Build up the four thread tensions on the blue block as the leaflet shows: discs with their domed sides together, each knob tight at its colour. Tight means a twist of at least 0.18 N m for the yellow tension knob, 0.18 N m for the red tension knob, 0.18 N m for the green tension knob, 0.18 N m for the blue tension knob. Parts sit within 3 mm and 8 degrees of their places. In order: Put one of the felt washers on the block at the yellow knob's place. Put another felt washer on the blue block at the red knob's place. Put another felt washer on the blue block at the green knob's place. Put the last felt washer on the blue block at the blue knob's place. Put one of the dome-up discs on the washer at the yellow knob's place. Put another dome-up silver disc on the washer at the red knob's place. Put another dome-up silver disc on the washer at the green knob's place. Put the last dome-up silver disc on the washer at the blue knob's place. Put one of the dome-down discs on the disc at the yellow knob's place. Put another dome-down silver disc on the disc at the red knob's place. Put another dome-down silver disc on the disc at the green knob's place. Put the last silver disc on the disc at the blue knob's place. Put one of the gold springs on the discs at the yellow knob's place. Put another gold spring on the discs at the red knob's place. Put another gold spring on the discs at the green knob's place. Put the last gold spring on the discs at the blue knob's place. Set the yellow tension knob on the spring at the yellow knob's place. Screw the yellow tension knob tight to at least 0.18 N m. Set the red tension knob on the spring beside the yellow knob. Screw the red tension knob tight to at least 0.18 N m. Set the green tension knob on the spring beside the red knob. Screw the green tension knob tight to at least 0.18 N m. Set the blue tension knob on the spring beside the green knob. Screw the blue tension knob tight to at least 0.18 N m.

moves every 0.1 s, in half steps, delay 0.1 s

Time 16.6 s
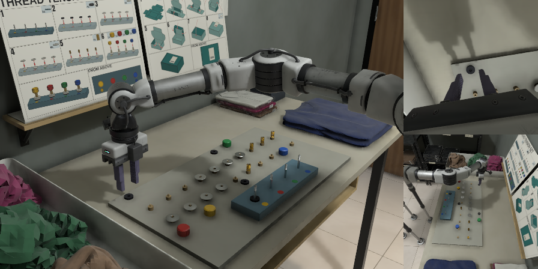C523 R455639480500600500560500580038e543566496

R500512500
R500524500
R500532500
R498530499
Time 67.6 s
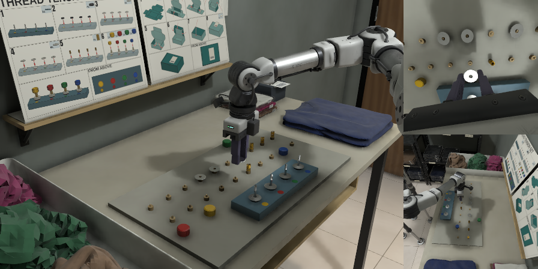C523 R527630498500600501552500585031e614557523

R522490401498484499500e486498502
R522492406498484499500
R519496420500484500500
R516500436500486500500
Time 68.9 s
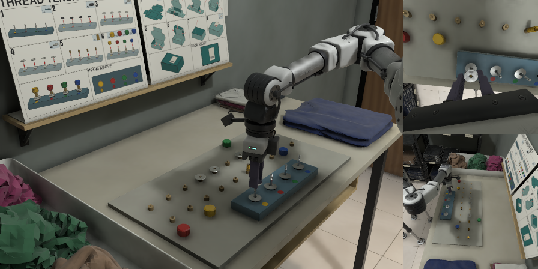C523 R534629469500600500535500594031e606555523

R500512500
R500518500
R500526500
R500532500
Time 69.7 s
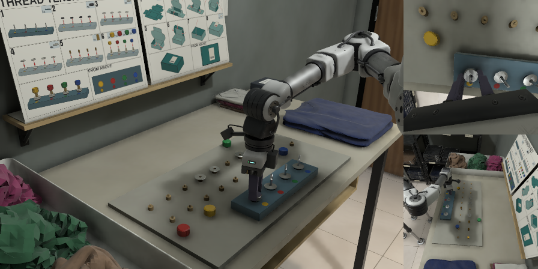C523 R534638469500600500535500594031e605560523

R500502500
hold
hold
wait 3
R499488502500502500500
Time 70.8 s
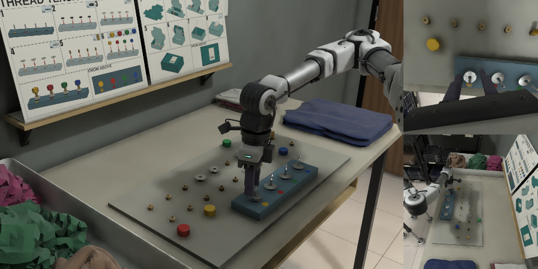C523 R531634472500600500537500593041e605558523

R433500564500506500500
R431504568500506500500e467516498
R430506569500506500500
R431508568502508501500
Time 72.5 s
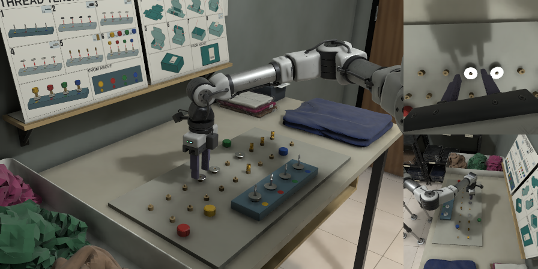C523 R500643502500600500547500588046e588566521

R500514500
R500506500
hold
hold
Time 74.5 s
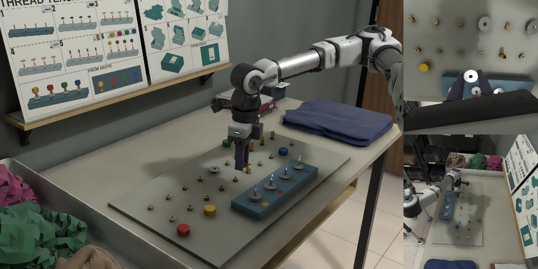C523 R530629489499600500539500592030e614556522

R565498471499494497500
R544504480
R526506489500498500500
R512504495
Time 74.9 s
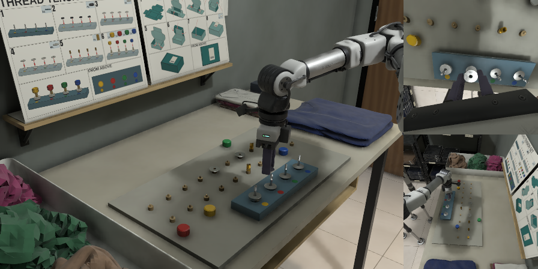C523 R544628483500600500536500593030e626554521

hold
hold
R500504500
R500510500
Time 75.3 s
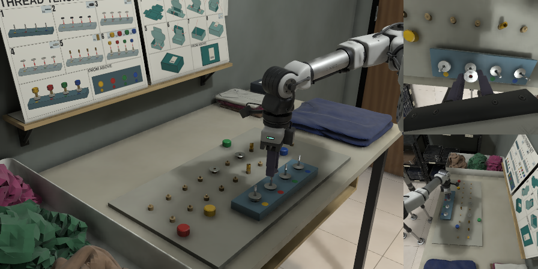C523 R546629482500600500535500594030e627555520

R500514500
R500518500
R500526500
R498532499
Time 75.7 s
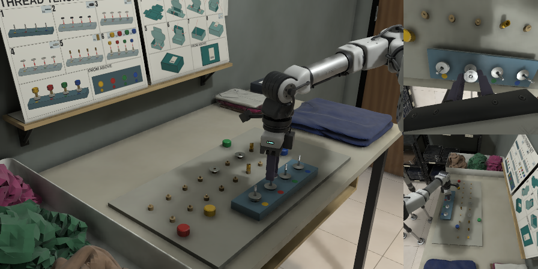C523 R546632482500600500535500594030e627556521

R500530500
R500522500500500500511
R500512500
R500506500
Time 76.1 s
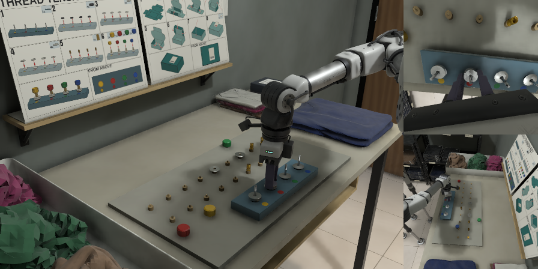C523 R546638482500600500535500594030e625559521

hold
hold
hold
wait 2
R499488502500502500500
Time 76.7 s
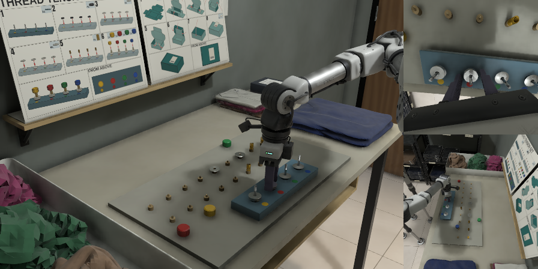C523 R546638482500600500535500594041e625559521

R495476504500504500500
R478478520500508500500
R457488539500512500505
R440496554500512500500
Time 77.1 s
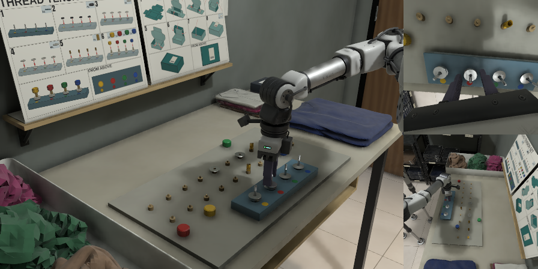C523 R544635484500600500538500592041e625557521

R430500560500512500500
R425504565500514500500
R427506566500514500500
R428508564499512502500e451518504
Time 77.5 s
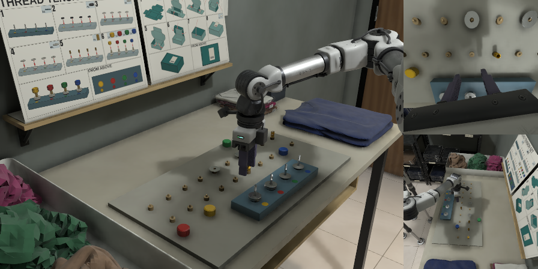C523 R527635499501600500548500587046e612559523

R432510561501512503500e452522502
R441510553502512501500
R453510543502512501500
R469510529502510501500
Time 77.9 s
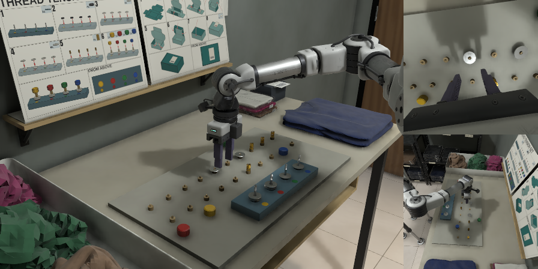C523 R514637511500600500556500583046e602563523

R483510516
R493506505500502500500
hold
R500500500
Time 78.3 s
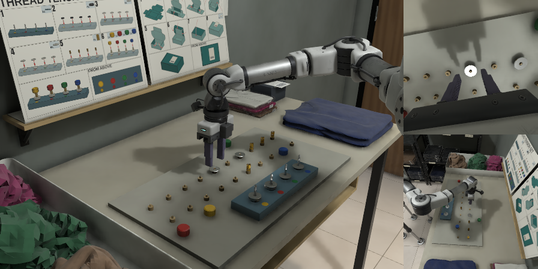C523 R510639514500600500559500581046e599564523

hold
R500502500
R500514500
R500526500
R500528500
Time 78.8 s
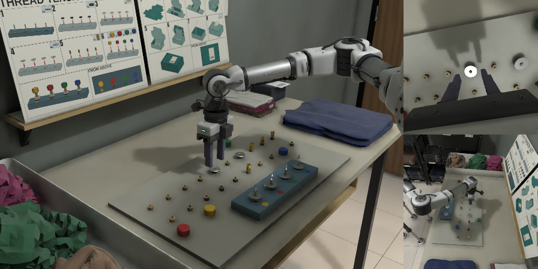C523 R510641514500600500559500581046e599565523

R500524500500500500481
R500514500
R498506499
hold
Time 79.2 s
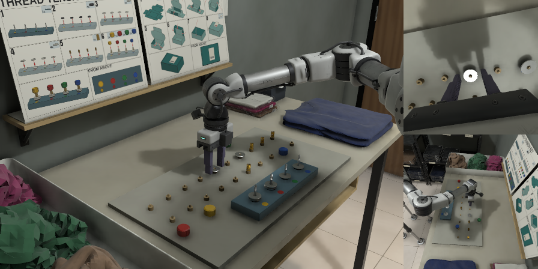C523 R510645514500600500559500581042e599567523

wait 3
R500500500500500500494
hold
hold
R502484501
R505468498500498500500
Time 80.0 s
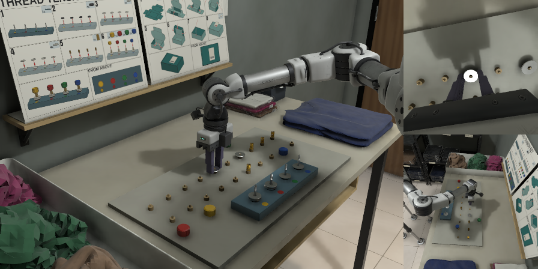C523 R510645514500600500559500581031e599566523

R526454489500496500500
R551448480500496500500
R575454474500496500500
R589464468500494500500
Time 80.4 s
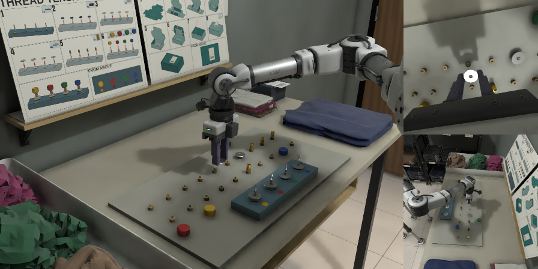C523 R518635511500600500557500582031e609560523

R594474463498494499500
R596480462498494499500
R596484462
R595488466501496498500
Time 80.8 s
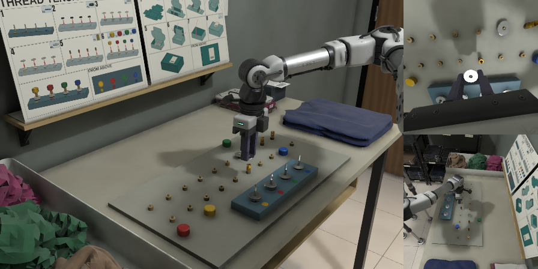C523 R536629504499600500554500584031e624556521

R584494469501494498500
R568500474498494499500
R545504483
R526506489
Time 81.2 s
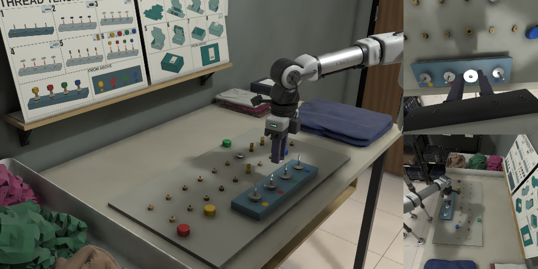C523 R554628497500600500551500586031e641553516

R512504495
hold
hold
R499504502
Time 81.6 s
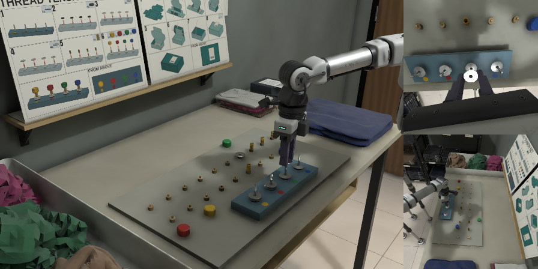C523 R557628496500600500551500586031e645553514

R499510502
R500514500
R501518498e496514503
R500526500e498518504
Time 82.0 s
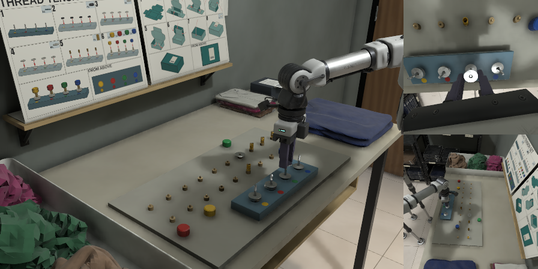C523 R557631496500600500551500586031e644555515

R500532500e500522504
R500530500
R500522500500498500510
R500514500
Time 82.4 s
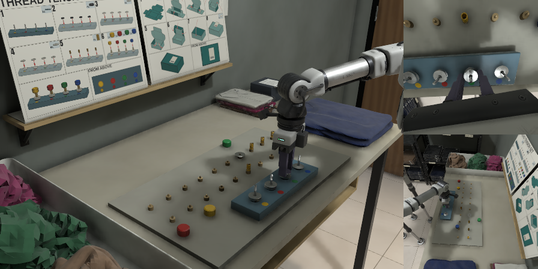C523 R557637496500600500550500587031e644559516

R500506500
hold
hold
hold
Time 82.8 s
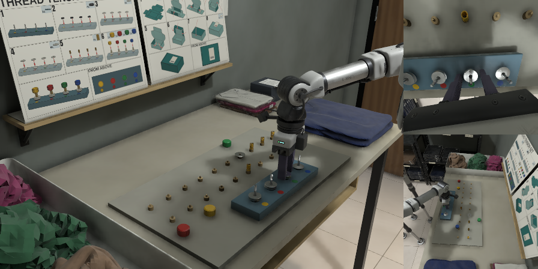C523 R557638496500600500550500587041e644559516

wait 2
R500496500500522500500
R500490500500548500500
R499484502500578500500
R497482505500600500505
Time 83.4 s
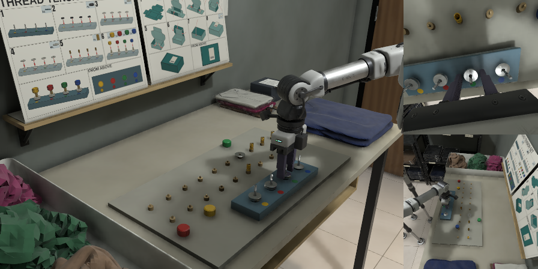C523 R557637496500600500564500577041e644559516

R490486515500612500500
R484492526499614502500e494510503
R477496535499614502500
R472498540499614502500
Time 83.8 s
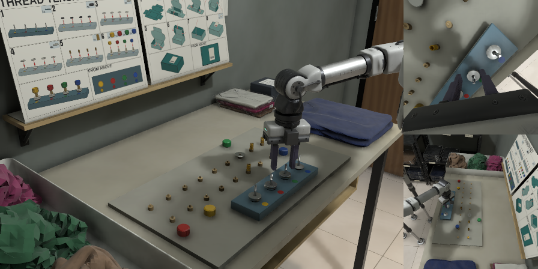C523 R555634499500600500600500508041e643559516

R471500543500614500500
R471502546500614500500
R471502546499614502500
R471502546499614502500
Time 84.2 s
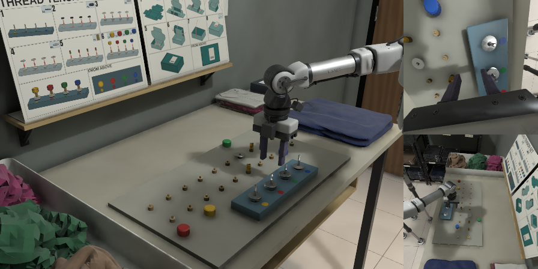C523 R549634508500600500572500430046e638560518

R470502545500614500500e470512509
R470502545500614500500
R470504545501614503500
R471504546501614503500
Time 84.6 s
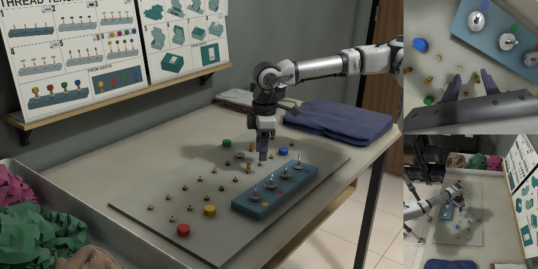C523 R542635520500600500483500401046e631562520

R472506544500614500500
R471506543500614500500
R472506540500614500500
R477504535499614502500e475510505
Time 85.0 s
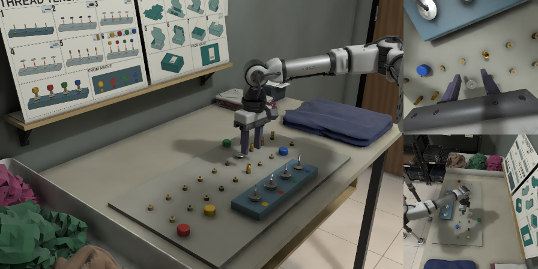C523 R536636528500600500421500439046e626563521

R482506531499614502500e478514504
R483506527500614500500e480508503
R487506520500614500500e483504502
R490506515502608501500e490506502
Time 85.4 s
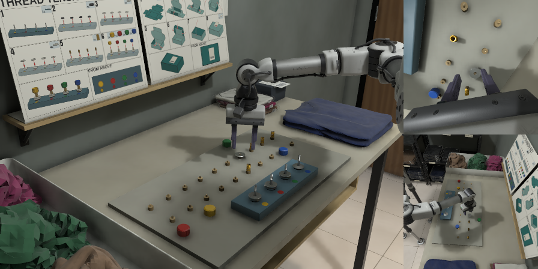C523 R531637536500600499405501530046e620565523

R494504511502580501500e490504502
R495504504500548500500
R499504502500522500500
R499502502499508502500
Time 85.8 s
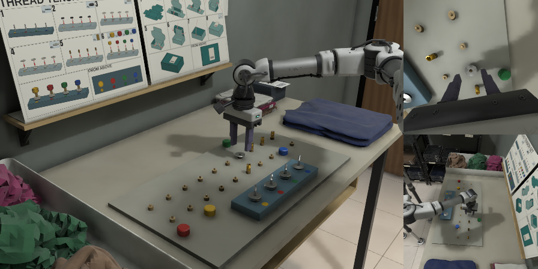C523 R530639537500600500432500574046e619566523

hold
hold
R501512498
R501526498
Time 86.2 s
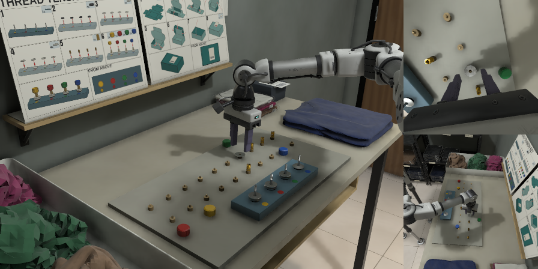C523 R530639538500600500434500575046e619567523

R500530500
R500524500501500498481
R500514500
R498506499
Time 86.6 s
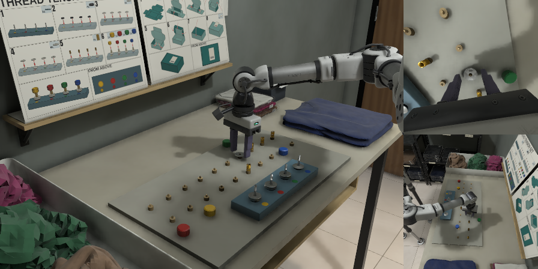C523 R530644537500600500434500575046e618569523

hold
hold
hold
hold
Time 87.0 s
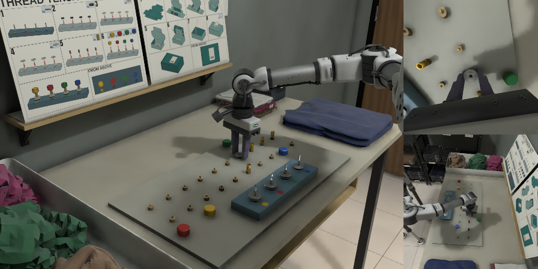C523 R530645537500600500434500575031e618569523

R500500500500500500495
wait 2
R500494500500476500500
R500488500500450500500
R503478499500420500500
R504470497500396500500
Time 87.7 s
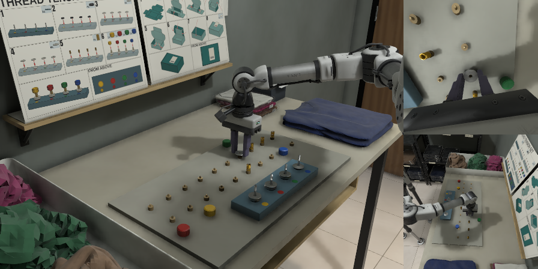C523 R530642537500600500412500547031e619567523

R514466491500384500500
R524466483501382498500
R535470476501382498500
R540474471500380500500e548492491
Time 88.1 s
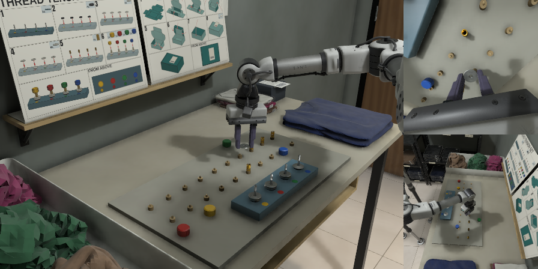C523 R535635534500600500407500463031e624562522

R544478469500380500500
R546482468500380500500
R547484466501382498500
R547486466501382498500
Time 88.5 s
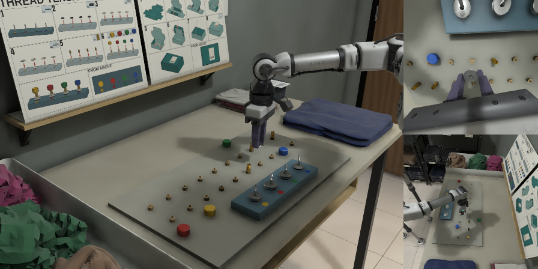C523 R544631528500600500461500408031e632561520

R547488466501380498500
R547490466501380498500e546500481
R547492466499382497500
R546494468499382497500
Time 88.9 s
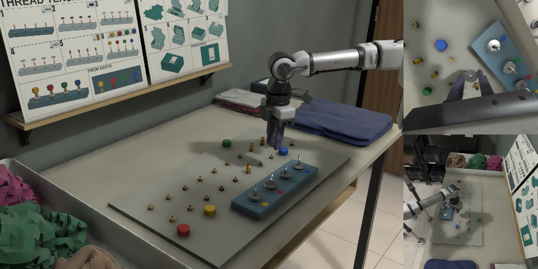C523 R554629520500600501547501412031e643559516

R544496469500380500500
R541498469500380500500
R536498474499380497500
R532500478501382498500
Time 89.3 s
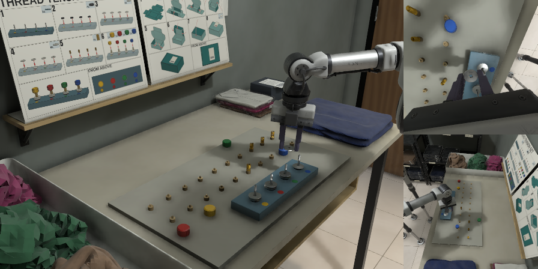C523 R564628513500600500600500492031e654559510

R524502483501382498500
R518502487501386498500e519508490
R512504490501414498500
R507504495500448500500
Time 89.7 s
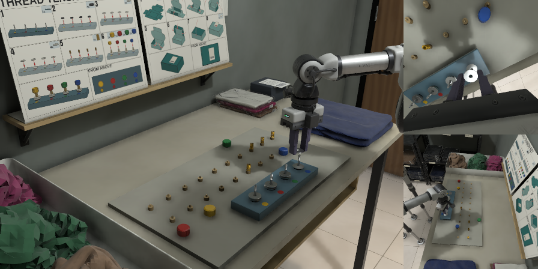C523 R568628510500600500579500561031e658559508

R503502499498476499500
hold
hold
hold
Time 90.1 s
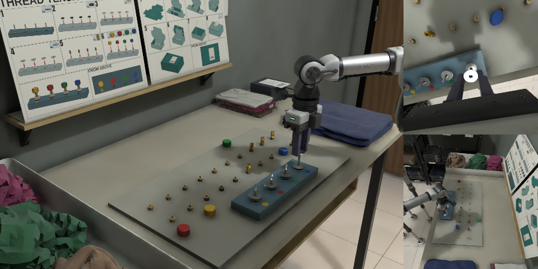C523 R568629510500600499569500573031e659560507

R500504500
R500508500
R500514500502500501500
R501518498
R501526498
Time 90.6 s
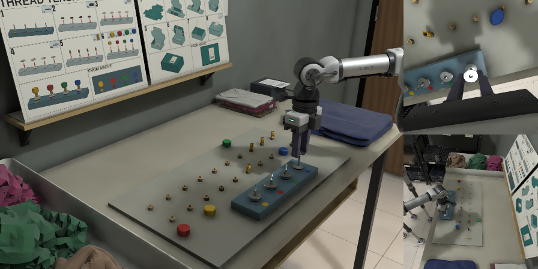C523 R569631510500600500569500573031e659561507

R502532501
R500530500
R500522500500500500510
R500514500
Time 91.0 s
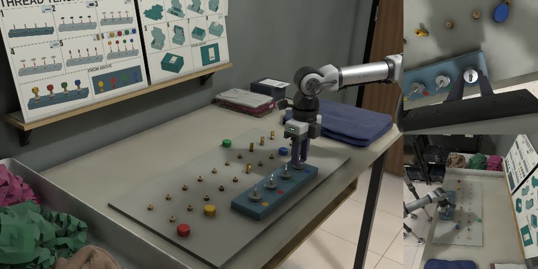C523 R569637510500600500569500573031e659564508

hold
R500502500
hold
hold
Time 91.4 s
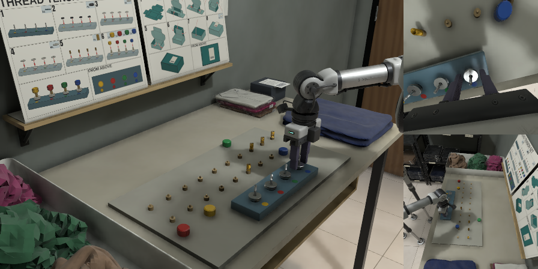C523 R569638510500600500569500573041e659565508

hold
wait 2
R500494500500522500500
R500490500500548500500
R498484504500578500500e497504501
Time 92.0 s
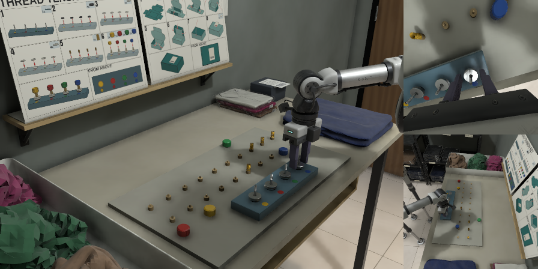C523 R569637510500600500580500560041e659564508

R497482510499602502488e503506499
R493486521499614502500
R488490532499616502500
R482494543499616502500
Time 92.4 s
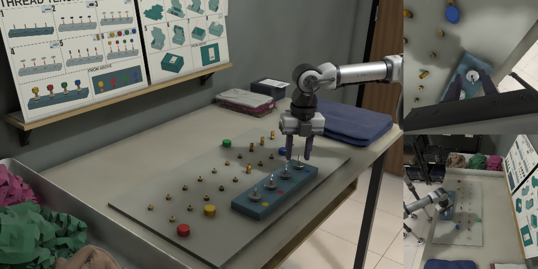C523 R568634513500600500600500494041e658565508

R480496551500616500500
R481498553500616500500e476512515
R480498555499614502500
R480498555499614502500
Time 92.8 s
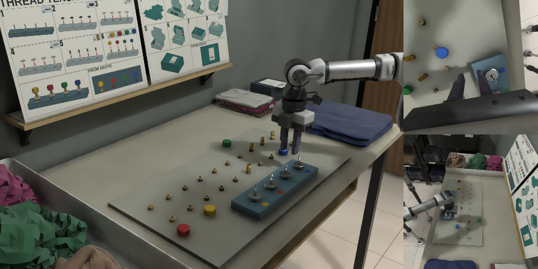C523 R563634525500600500551500414029e653567512

R480496555500616500500
R480500555500616500500
R480500555502616501500
R481502553502616501500e473508513
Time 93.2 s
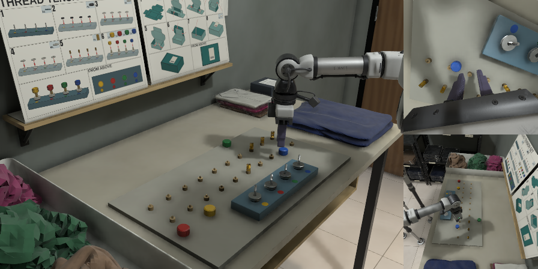C523 R559633536500600499478499402029e648567514

R481500553499616502500e474514511
R481502553499614502500
R481502553502614501500
R481504549500616500500
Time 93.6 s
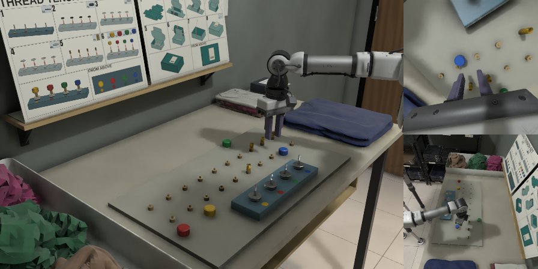C523 R555634549500600500407500463029e640569518

R482502547500616500500
R486504540500616500500
R487504534502616501500
R491504527502616501500
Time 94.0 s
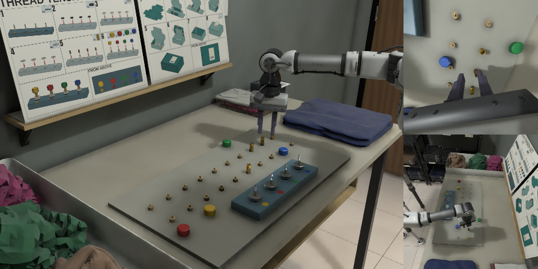C523 R551635557500600500407500537029e634570519

R493506521499610502500e484512505
R495506513499582502500e489512503
R496504507500550500500e496510500
R498500504500522500500e498504499
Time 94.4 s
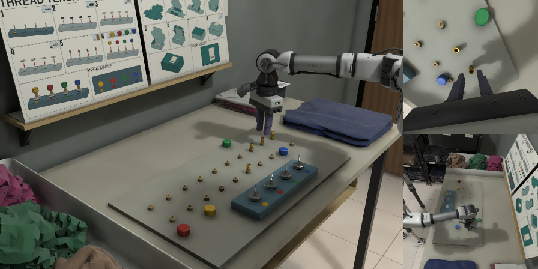C523 R550636561500600500453500588029e631572520

R500502500500506500500
hold
hold
R500510500
